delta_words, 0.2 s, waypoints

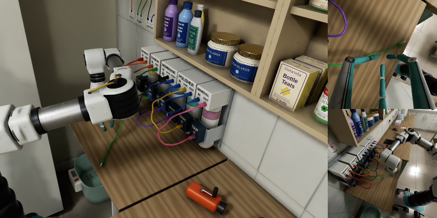R -198 683 892, 15 97 -21, -87 3 -49, 30, tips 0 -22 200, 19 11 200, -18 11 200. Base. Camera 780, 4 54 84, 100 -8 0

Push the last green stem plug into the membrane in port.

R left 3 down 5 near 26 tipnear 6 cw 11 open 1t500500501i500500500m500500500 B500500500
